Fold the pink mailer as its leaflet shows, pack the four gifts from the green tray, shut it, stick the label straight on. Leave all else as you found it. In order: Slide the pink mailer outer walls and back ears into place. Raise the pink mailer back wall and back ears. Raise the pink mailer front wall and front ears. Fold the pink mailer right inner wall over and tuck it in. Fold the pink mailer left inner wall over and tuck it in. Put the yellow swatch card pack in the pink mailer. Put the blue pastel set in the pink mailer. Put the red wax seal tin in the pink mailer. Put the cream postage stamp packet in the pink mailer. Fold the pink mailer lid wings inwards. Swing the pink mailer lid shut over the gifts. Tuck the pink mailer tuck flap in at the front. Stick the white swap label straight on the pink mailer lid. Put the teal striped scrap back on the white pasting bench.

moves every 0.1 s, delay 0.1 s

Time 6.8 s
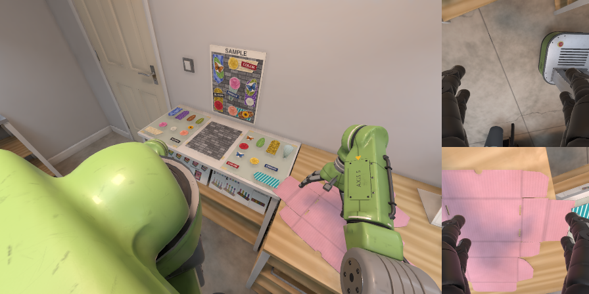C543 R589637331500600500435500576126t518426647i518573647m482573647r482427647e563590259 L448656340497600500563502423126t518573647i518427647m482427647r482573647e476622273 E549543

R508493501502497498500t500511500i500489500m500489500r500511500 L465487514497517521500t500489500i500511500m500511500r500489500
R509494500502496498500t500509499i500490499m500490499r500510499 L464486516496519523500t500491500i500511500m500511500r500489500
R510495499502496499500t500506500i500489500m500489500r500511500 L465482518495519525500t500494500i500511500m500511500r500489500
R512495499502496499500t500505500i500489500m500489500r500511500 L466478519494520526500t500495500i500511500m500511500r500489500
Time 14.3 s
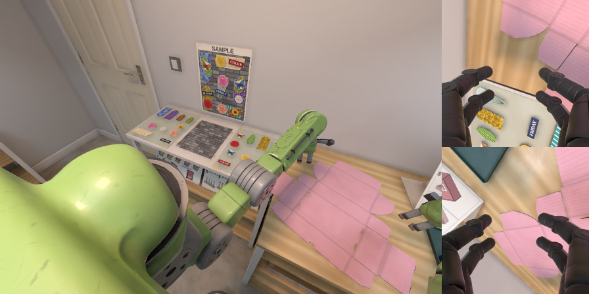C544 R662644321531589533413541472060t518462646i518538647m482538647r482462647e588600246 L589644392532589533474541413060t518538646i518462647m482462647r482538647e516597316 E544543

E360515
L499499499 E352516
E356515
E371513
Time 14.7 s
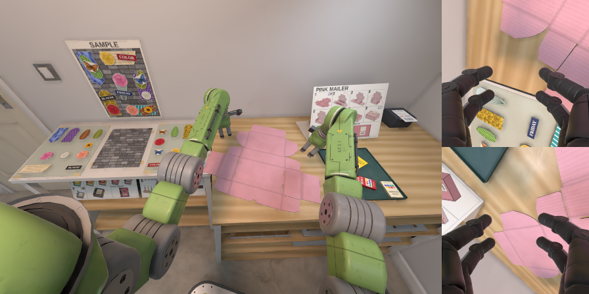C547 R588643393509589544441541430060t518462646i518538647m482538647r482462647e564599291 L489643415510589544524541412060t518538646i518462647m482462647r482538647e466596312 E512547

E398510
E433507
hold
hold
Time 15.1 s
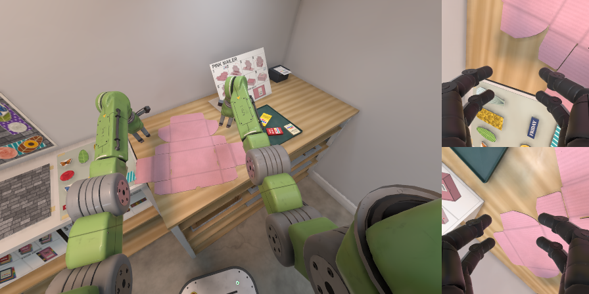C550 R506642416489589544478541412060t518462646i518538647m482538647r482462647e530598313 L408642392489589544560541431060t518538646i518462647m482462647r482538647e433594289 E486549

hold
hold
hold
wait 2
R501502499e499498502 L500502499e499506503
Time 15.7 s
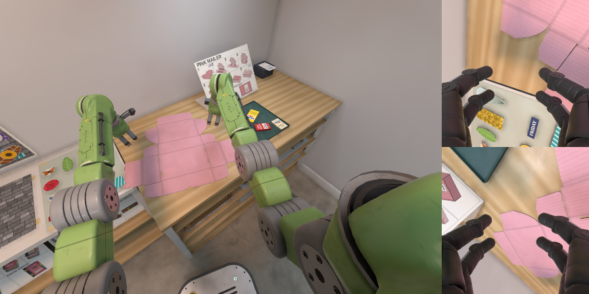C551 R491642416485589543485541410060t518462646i518538647m482538647r482462647e523598316 L395641384486589543565541437060t518538646i518462647m482462647r482538647e428594284 E481550

R501509499e500506502 L500509499e500512503
R500517498e499518502 L500517499e500518503
R500522498e499524502 L501523499e500523502
R500524499e499524502 L501524499e500524502
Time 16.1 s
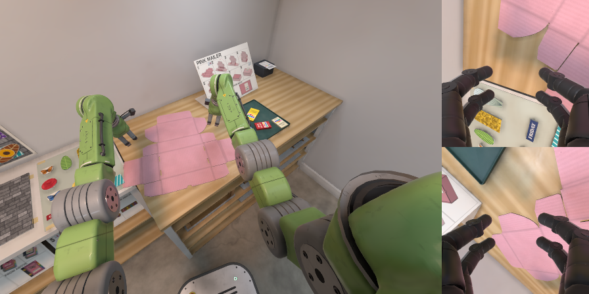C551 R491642416485589543485541410060t518462646i518538647m482538647r482462647e523597316 L395642384486589543565541437060t518538646i518462647m482462647r482538647e428595284 E481550

R501521499e499522503 L500521499e500522502
R501515499e499516502 L500514498e499516502
Re499507502 L500506498e500506502
R500500498 Le500500502
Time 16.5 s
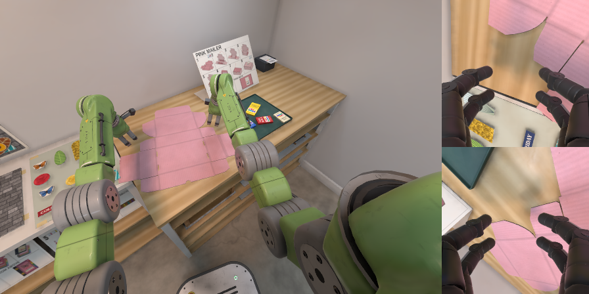C551 R492642416485589543485541410060t518462646i518538647m482538647r482462647e523598316 L395642384486589543565541436060t518538646i518462647m482462647r482538647e428595284 E481550

R500499498
hold
hold
R502507502 L502507503
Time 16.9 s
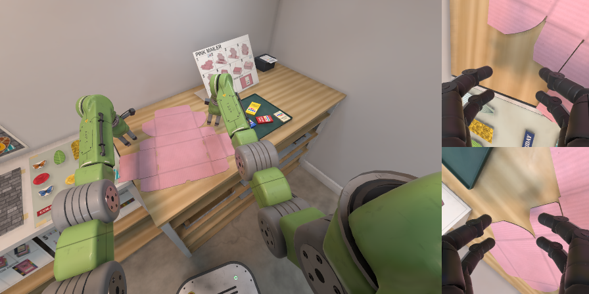C551 R491642416485589543485541410060t518462646i518538647m482538647r482462647e523598316 L395642384486589543565541437060t518538646i518462647m482462647r482538647e428595284 E481550

R504513506 L504513506
R504518508 L505517508
R504518508 L505519508
R504519505 L504519506
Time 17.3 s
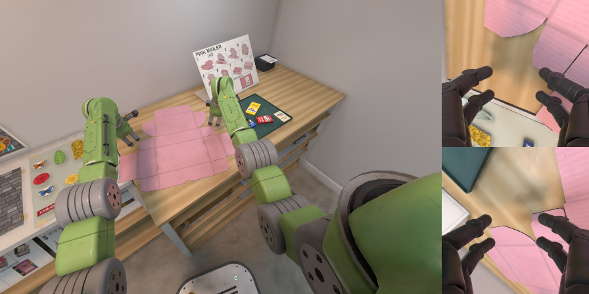C551 R492647419485589543485541410060t518462646i518538647m482538647r482462647e524598318 L396647387486589543565541436060t518538646i518462647m482462647r482538647e428596286 E481550

R503516503 L503517503
R502513500 L502512501
R500508498 L502509499
R500504498 L502505498
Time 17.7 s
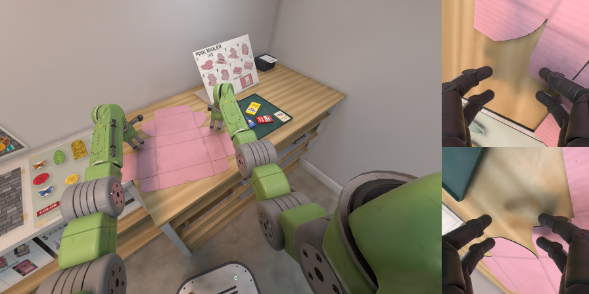C551 R494654421485589543485541410060t518462646i518538647m482538647r482462647e524600319 L397654389486589543565541436060t518538646i518462647m482462647r482538647e429598288 E481550

hold
hold
R500500499500500499500
Lr500502500
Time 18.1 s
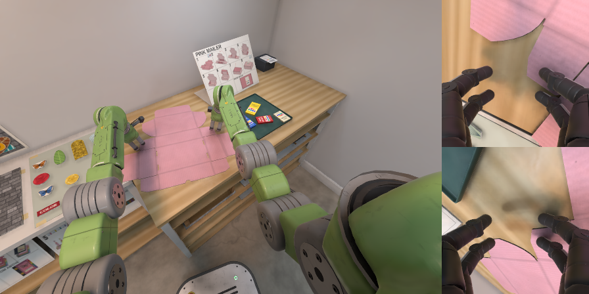C551 R493656421485589543485541410060t518462646i518538647m482538647r482462647e524601319 L397656389486589543565541437060t518538646i518462647m482462647r482537646e429599288 E481550

hold
R500500498 L501500498
R498502493i500501500 L505502496r500502501
R496503487 L509503492r500503501
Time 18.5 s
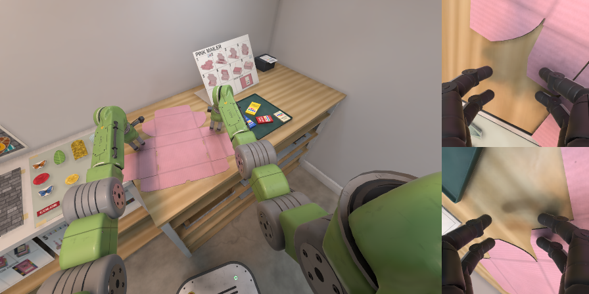C551 R493656420486589543485541410059t518462646i518537646m482538647r482462647e524601319 L398656389486589543565541437060t518538646i518462647m482462647r482536646e429599288 E481550

R497503479 L510503483
R500502473i500505501 L508503475r500507501
R502502469i500507501 L505502469r500508501
R502501468i500508501 L503502467r500509501
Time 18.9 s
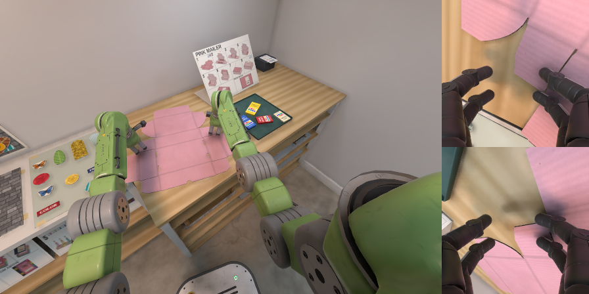C551 R492656413486589543486541410055t518462646i518533646m482538647r482462647e524606312 L401656383486589544565542437060t518538646i518462647m482462647r482533646e432603281 E481550

R502502471i500509501 L502503470r500510501
R501502477i500509501 L502503477
R500502486i500510501 L501503486r500510501
Lr500511501
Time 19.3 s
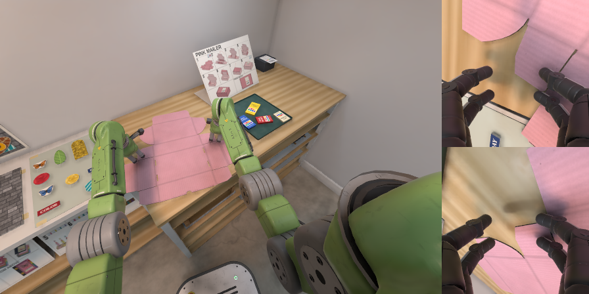C550 R493656402486589544485542410057t518462646i518535646m482538647r482462647e526612303 L402656371486589544565542437060t518538646i518462647m482462647r482535646e434609271 E481550

Ri500511501
Lr500512501
Ri500512501
Lr500512501 B497495504
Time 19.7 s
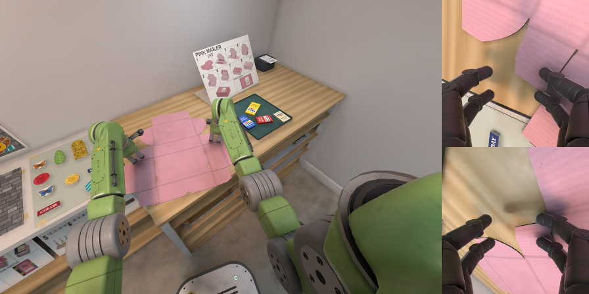C550 R493656401486589543486541410057t518462646i518535646m482538647r482462647e526612302 L402656371486589543565541437060t518538646i518462647m482462647r482536646e434609270 E481550

Ri500513501 B493485511
Lr500513500 B489473520
Ri500514501 Lr500514500 B485463527
Lr500515501 B481455532
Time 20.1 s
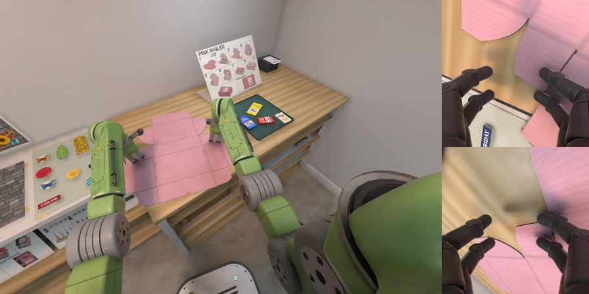C551 R494656401487589543486541410058t518462646i518536646m482538647r482462647e527612302 L403656371486589543566541437060t518538646i518462647m482462647r482535646e434609271 E481550

Ri500513501 Lr500516501 B478448537
B477443541
B476440543
B476439543
